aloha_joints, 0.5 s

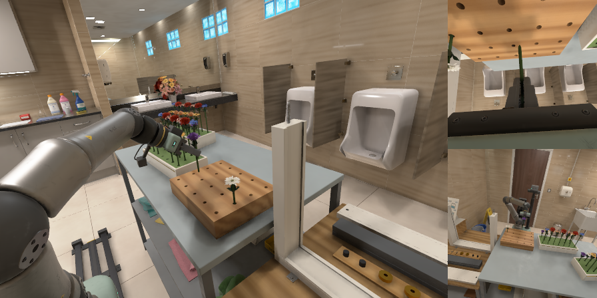R joints -94 -39 -45 119 -73 65 67, 477 68 319, 79 -2 -61, 2 100 0, 5. Torso joints 255. Base. Camera 195 -524 566, 52 78 -35, 81 -58 -10
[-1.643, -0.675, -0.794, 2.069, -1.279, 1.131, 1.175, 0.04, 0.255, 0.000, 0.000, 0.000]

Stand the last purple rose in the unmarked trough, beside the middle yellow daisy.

[-1.796, -0.421, -0.797, 1.968, -1.173, 1.125, 1.317, 0.00, 0.255, 0.000, 0.000, 0.000]
